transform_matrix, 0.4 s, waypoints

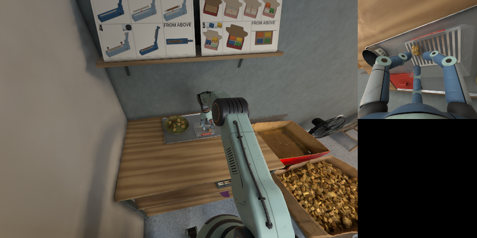R 624 -129 73, -11 -25 -96, 74 63 -25, 30, tips 0 -23 147, 20 11 147, -20 11 147. Base. Camera 50 196 747, 71 -12 -70, -17 -99 0
matrix: -0.665 0.738 -0.110 0.624 0.738 0.628 -0.248 -0.129 -0.114 -0.246 -0.963 0.073; gripper: 0.030; thumb: 0.000 -0.023 0.147; index: 0.020 0.011 0.147; middle: -0.020 0.011 0.147
base: 0.000 0.000 0.000

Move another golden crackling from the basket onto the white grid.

matrix: -0.466 0.883 -0.058 0.656 0.883 0.461 -0.087 0.023 -0.050 -0.092 -0.995 0.085; thumb: 0.000 -0.022 0.147
